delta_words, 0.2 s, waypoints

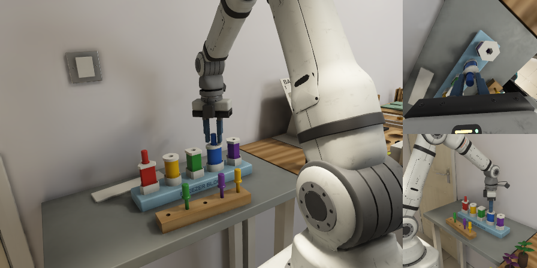R 22 271 789, 0 100 1, 95 0 -32, 27. Base. Camera 409, -2 31 95, 100 6 0

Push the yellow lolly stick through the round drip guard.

R up 6 tipnear 1 ccw 1 B500500500
